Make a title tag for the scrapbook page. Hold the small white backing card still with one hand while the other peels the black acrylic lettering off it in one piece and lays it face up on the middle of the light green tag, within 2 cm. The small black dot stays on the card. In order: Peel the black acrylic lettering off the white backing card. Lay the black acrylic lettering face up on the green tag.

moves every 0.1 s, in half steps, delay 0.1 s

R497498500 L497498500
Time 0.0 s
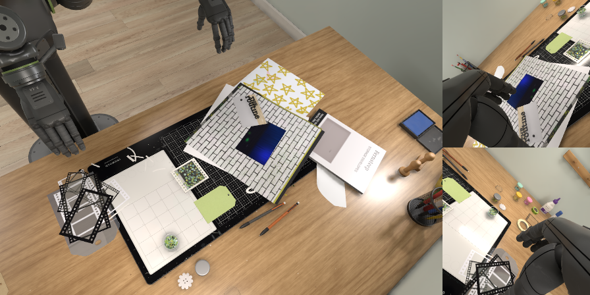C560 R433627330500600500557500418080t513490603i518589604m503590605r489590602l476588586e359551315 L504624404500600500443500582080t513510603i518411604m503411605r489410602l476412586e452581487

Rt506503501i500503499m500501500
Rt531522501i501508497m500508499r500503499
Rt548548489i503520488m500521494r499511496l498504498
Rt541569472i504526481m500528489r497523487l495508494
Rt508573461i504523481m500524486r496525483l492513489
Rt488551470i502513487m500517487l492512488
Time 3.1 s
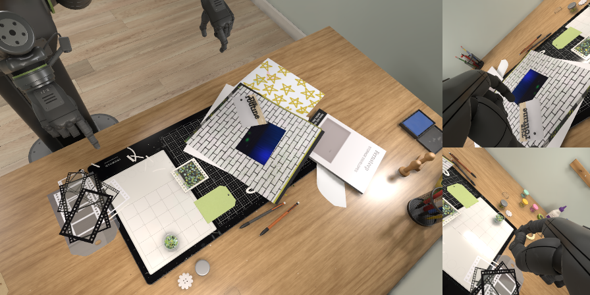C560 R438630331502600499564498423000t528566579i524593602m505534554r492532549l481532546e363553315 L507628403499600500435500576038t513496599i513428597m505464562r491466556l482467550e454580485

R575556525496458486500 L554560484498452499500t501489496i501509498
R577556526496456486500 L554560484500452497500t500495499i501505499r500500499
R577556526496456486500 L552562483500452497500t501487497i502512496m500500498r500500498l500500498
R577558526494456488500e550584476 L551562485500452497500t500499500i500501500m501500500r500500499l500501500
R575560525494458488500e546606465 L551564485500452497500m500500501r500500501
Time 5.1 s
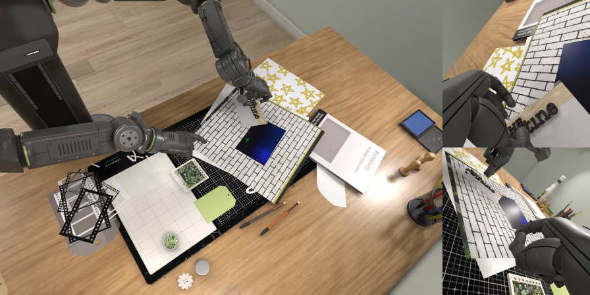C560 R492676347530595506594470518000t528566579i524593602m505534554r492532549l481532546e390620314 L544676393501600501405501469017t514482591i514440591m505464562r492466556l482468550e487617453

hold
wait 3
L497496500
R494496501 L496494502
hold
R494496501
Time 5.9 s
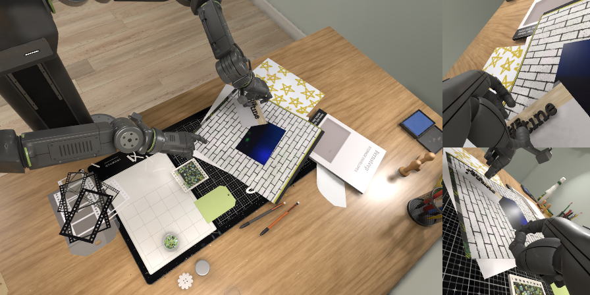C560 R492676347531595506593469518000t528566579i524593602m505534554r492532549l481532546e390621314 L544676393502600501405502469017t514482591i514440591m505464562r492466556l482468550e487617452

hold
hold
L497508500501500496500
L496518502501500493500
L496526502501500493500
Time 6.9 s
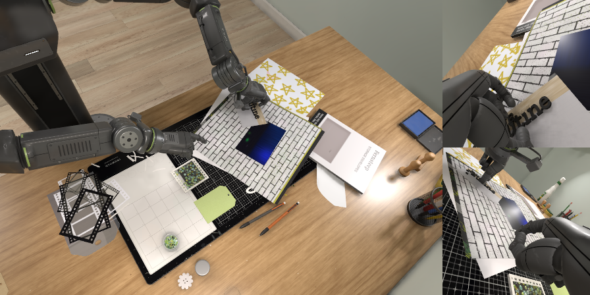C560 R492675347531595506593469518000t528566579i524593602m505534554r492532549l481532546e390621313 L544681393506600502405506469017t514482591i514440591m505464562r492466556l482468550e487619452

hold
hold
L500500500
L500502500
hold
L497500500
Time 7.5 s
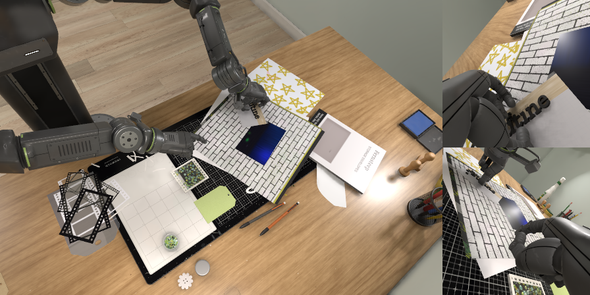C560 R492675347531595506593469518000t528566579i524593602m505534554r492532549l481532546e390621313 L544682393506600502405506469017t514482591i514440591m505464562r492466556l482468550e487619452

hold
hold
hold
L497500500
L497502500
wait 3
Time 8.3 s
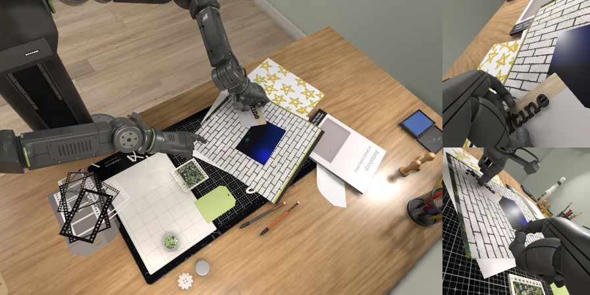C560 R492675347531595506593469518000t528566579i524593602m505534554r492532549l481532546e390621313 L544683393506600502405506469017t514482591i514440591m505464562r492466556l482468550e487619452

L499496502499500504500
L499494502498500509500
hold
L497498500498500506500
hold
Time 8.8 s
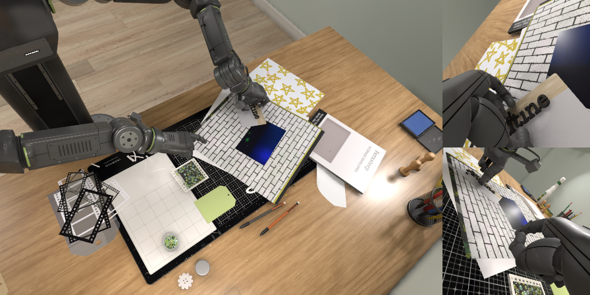C560 R492676347531595506593469518000t528566579i524593602m505534554r492532549l481532546e390621313 L544682393503600501405503468017t514481591i514440591m505464562r492467556l482468550e487619452

hold
L497498500
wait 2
Lt500495500i500505500
hold
Li500505500
Li501505500
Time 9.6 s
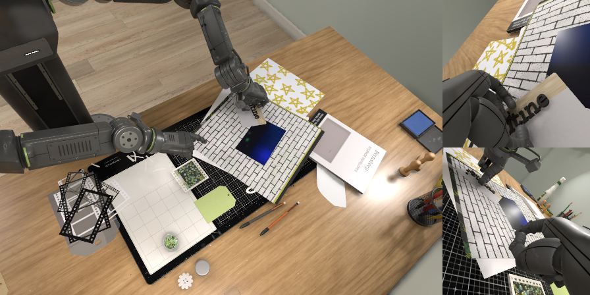C560 R492675347531595506593469518000t528566579i524593602m505534554r492532549l481532546e390621313 L544683393501600500405501468012t514478591i514443592m505464562r492466556l482468550e487619452

Lt501499500i501505500
Lt501498500i501505500
Lt500497500i500505500
Lt500497500i500505500
Lt500497500i501505500
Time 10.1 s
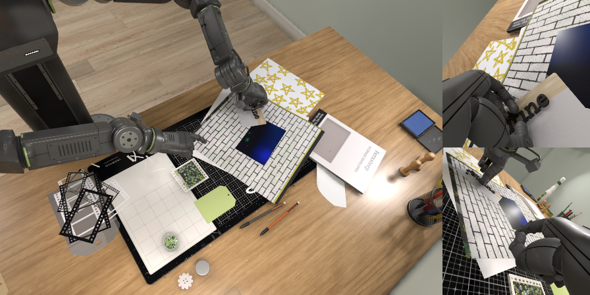C560 R492675347531595506593469518000t528566579i524593602m505534554r492532549l481532546e390621313 L544683393501600500405501468005t515475591i515450592m505464562r492466556l482468550e487619452

Lt500499499i500502499
Lt500499498i500502498m500500498r500499498l500499498
Lr500500498
Lt501496499i501503499m500500497r500500498
Lt500497499r500500498l500500498
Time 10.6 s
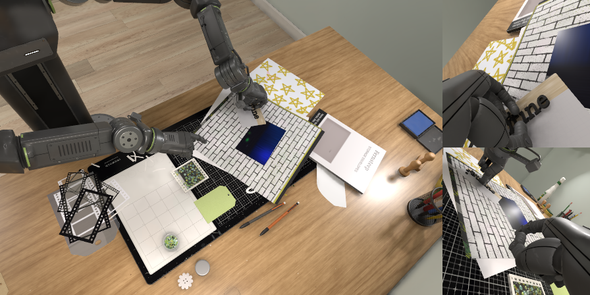C560 R492676347531595506593469518000t528566579i524593602m505534554r492532549l481532546e390621313 L544683393501600500405501468004t514475591i515451592m505464561r492466554l482467548e487619452

hold
hold
hold
L497496500
L497494500
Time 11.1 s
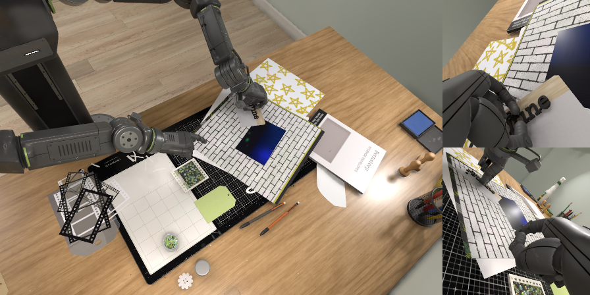C560 R492675347531595506593469518000t528566579i524593602m505534554r492532549l481532546e390621313 L544683393501600500405502468004t514475591i516452592m505464559r492466552l482467547e487619452

L497492500
L497490500
L497488500
L499486502
hold
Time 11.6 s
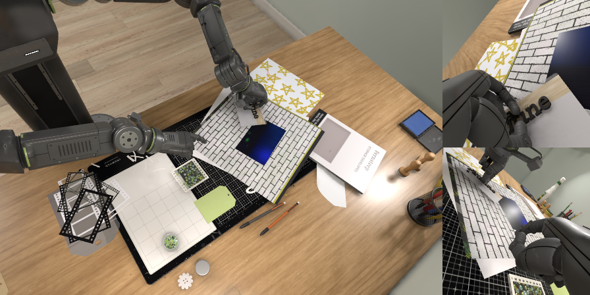C560 R492676347531595506593469518000t528566579i524593602m505534554r492532549l481532546e390621313 L544681393501600500405501469004t514475591i516452593m505464559r492466552l482467547e487618452

L499492502
hold
hold
hold
R497500500 L497492500
R497502500 L496488499
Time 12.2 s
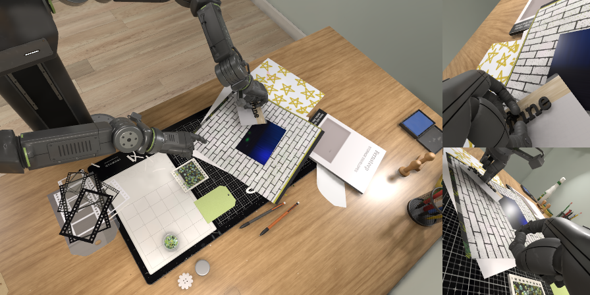C560 R492676347531595506593469518000t528566579i524593602m505534554r492532549l481532546e390621313 L544680393501600500405501469004t514475591i516452593m505464559r492466552l482467547e487618452

Re500510503 L486484491500504500500
L475484483500508500500
R497500500 L458486469500514500500
L443488456500520500500
L433492449500524500500e503498493
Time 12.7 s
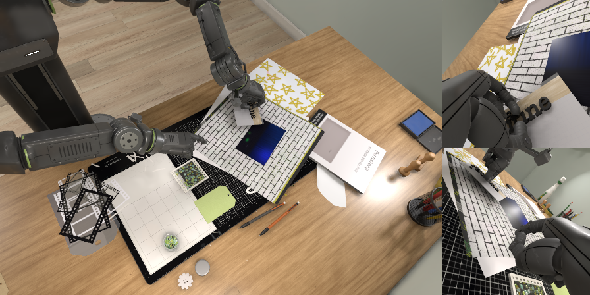C560 R492676347530595506593469518000t528566579i524593602m505534554r492532549l481532546e389622313 L540678390502600500404502473004t514475591i516452593m505464559r492466552l482467547e487618453

L429496445500526500500e506498487
L428500442500526500500e508494483
L427504444500526500500e509498479
R499502504 L432508447500526500500e509500476
R502506510e506516512 L438512453500524500500e508504478
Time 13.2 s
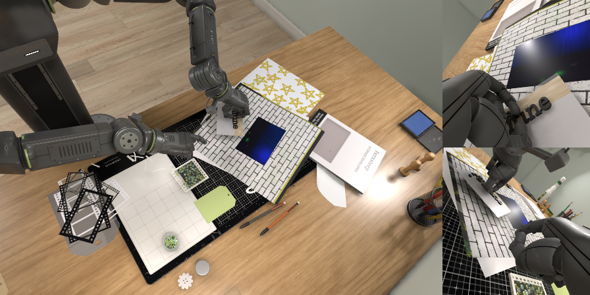C560 R492676347530595506593469518000t528566579i524593602m505534554r492532549l481532546e389622314 L526678379502600500400502490004t514475591i516452593m505464559r492466552l482467547e488617450

R509514518e510530523 L451516463500520500500
R512520523e509542530 L465518474499514502500
R517524527e513546538 L480518484
R514524527e513542538 L488516493
R509518520e509532530 L494510498500502500500
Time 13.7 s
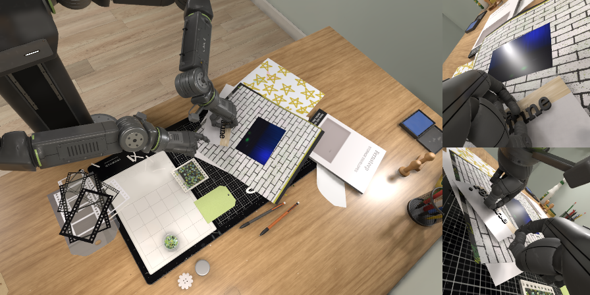C560 R495680351530595506593469518000t528566579i524593602m505534554r492532549l481532546e391628318 L519682373502600500400502501004t514475591i516452593m505464559r492466552l482467547e489618447

Re503520518
hold
R499500502
R499498502
hold
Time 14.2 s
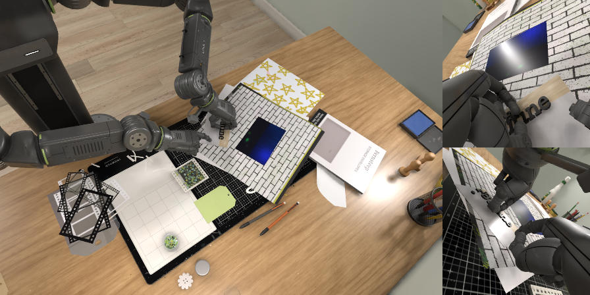C560 R496682353530595506593469518000t528566579i524593602m505534554r492532549l481532546e392632321 L518683372502600500400502502004t514475591i516452592m505464559r492466552l482467547e489619447

R497500503500502500500
R499506514500508500500
R500514526500514500500
R500518528500514500500
R501518521
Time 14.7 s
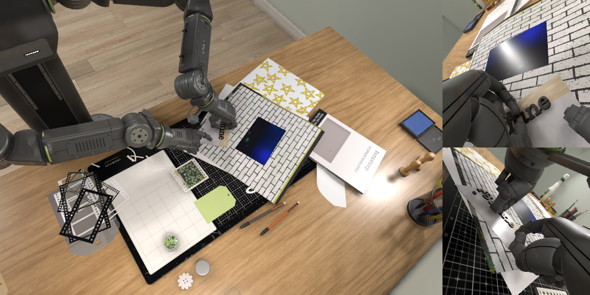C560 R496683355530595505594469514000t528566579i524593602m505534554r492532549l481532546e392633323 L518683372502600500400502502004t514475591i516452592m505464559r492466552l482467547e489619447

R498512512
R498506506
hold
hold
hold
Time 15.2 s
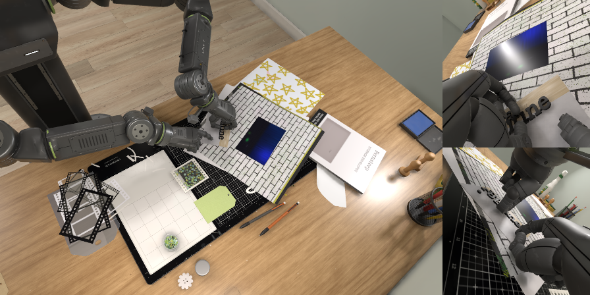C560 R496685357531595504594469511000t528566579i524593602m505534554r492532549l481532546e392636325 L518683372502600500400502502004t514475591i516452593m505464559r492466552l482467547e489619447

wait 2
Ri500499500 L499498502497500500500t502494498i501506497m500500499r500499499
L499496502494500501500t502492497i501508496m500500497r500499498l501499498
L499492502489500501500i501508495r500500498
Ri500498500 L497490500483500502500t501491496i501508495m500500497r500500498
L497486500484500500500r500500498l500500498
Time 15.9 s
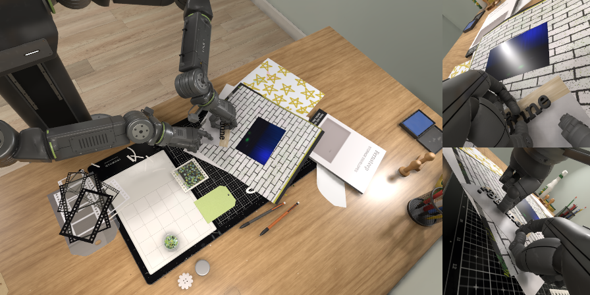C560 R496685357531595504594469511000t528566579i524594601m505534554r492532549l481532546e392636325 L518682372501600497400501502004t515475591i516452592m505464556r492465550l482466545e489618448

Ri500498501 L499482502489500501500m500500498r500499498
Ri501499501 L499478504
Ri501497501 L499476507
L498476509m500499499r500499499l500499499
Ri500497501 L500478510
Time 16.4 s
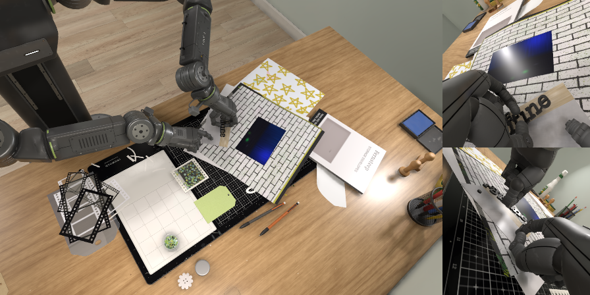C560 R496685357531595504594469511000t528566579i524593601m505534554r492532549l481532546e392636325 L518679373501600490400501502004t515475591i516452592m505464554r492465548l482466543e488616451

hold
Ri500496502
L497496503
hold
hold
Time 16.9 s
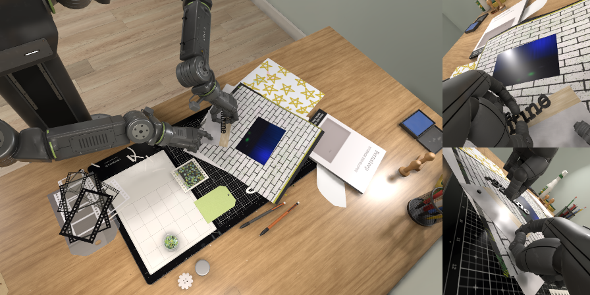C560 R496685357531595504594469511000t528566579i524593602m505534554r492532549l481532546e392636325 L519677374500600490400501502005t515475591i516452592m505463553r492464547l482465543e488614452

L497498500
L497496500
R497492500 L497484500501506498500
R496482499 L497472495501514498500
R487466497500508503500i500496501 L494464472501524498500
R475448493502516507500i499500500 L491464441501530498500
R447430480502526510500i500502499 L487470417501536498500
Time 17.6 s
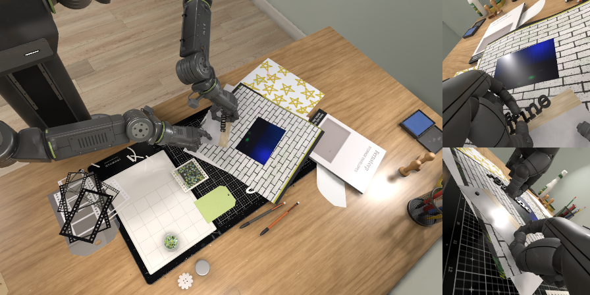C560 R496683357530595503595469510000t528566579i524589603m505534554r492532549l481532546e392635324 L518674373500600491400501508005t515475591i516452592m505463553r492464547l482465543e488613453

R421420467503536513500i500503499 L487478405503538497500
R396420457501542514500 L485486401503540497500
R384424450503546515500e451462424 L486490399503538497500
R375434448502546517500e452438423 L486496399503538497500
R373440447503546518500e455412425 L486498399503538497500
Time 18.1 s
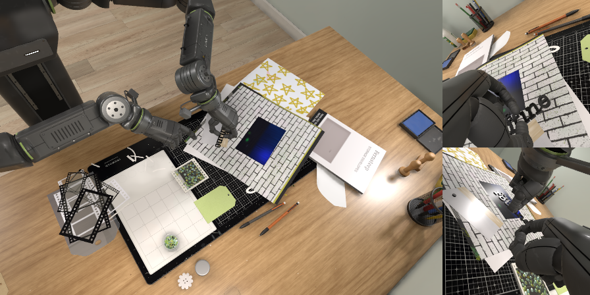C560 R481669350523597499597477488000t528566579i524592602m505534554r492532549l481532546e385632312 L516670355499600493406502533005t515475591i516452592m505463553r492464547l482465543e491618442

R377450449502544517500e459392433 L486502399503540497500
R384458453502540517500e463384447 L486504399501540496500
R403468460501534514500e469392459 L485510401501540496500
R426476468503526513500e475410474 L485514401500538497500e500514418
R452484479501516508500e484442487 L485520401501538498500e495516417
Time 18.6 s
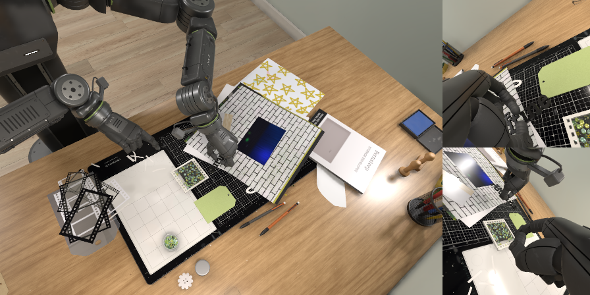C560 R458659341513599496591487460000t528566579i524592602m505534554r492532549l481532546e376613299 L514670335499600495418502557005t515475591i516452592m505463553r492464547l482465543e492623427

R473490489e491468492 L487522402501538498500
Re497488497 L486530412503538497500
L488534423501534496500
L491536441500528497500
L493532458500520497500
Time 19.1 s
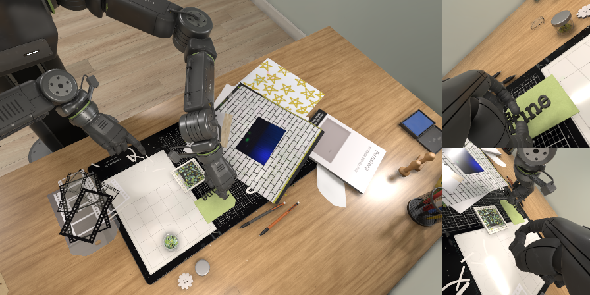C560 R452658338509599495588490454000t528566579i524592602m505534554r492532549l481532546e374605297 L512676316499600497435502576005t515475591i516452592m505463553r492464547l482465543e491626411

L496522476501512498500
hold
hold
hold
hold
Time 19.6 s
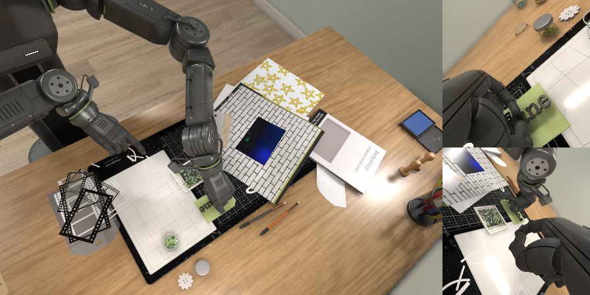C560 R452658338509600495588490454000t528566579i524592602m505534554r492532549l481532546e374605297 L512680311500600498443502582005t515475591i516452592m505463553r492464547l482465543e489628406

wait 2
L496500502497502500500
L497504503495504503500
L499508504494506508500
L499510507494506508500
L499510504495504506500
L499510504496502505500
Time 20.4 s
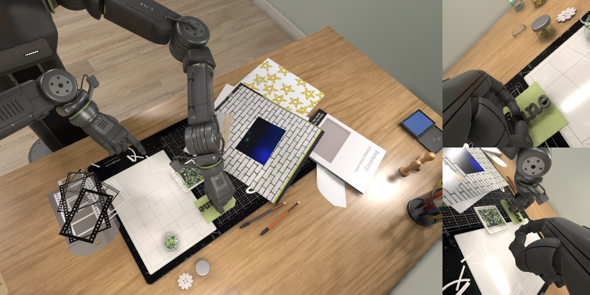C560 R452658338509600495588490454000t528566579i524592602m505534554r492532549l481532546e374605297 L511681311497600495445502583005t515475591i516452592m505463553r492464547l482465543e489629407

L497510503
L497508503
L497508500
L497498500
hold
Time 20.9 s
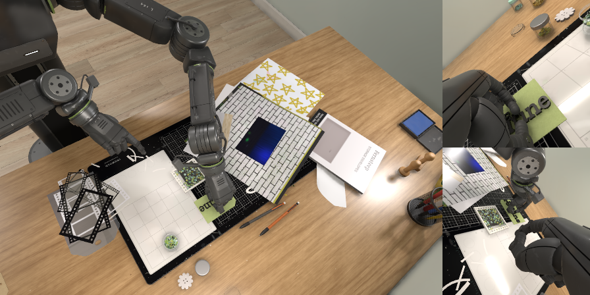C560 R452658338509600495588490454000t528566579i524592602m505534554r492532549l481532546e374605297 L511683311495600493446503584005t516475591i516452592m505463553r492464547l482465543e489630408

hold
hold
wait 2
L497496500t500494498i501506497
Lt500498499i500502499
Lt500501500i500499500
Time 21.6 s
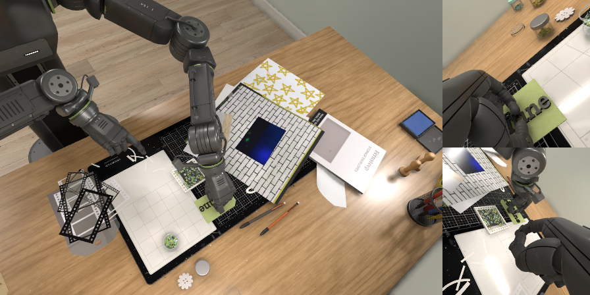C560 R452658338509600495588490454000t528566579i524592602m505534554r492532549l481532546e374605297 L511683311495600494446502584005t516475591i516452592m505463553r492464547l482465543e489630408

L497496500t500502500i500498500
L497494500t500503500i500497500
L497492500t499506500i499492500m500501503r500500501l500501503
L499484502t498510500i498487499m500500505r500503503
L497474503t498512501i498484499m500500505r500502505l500501505
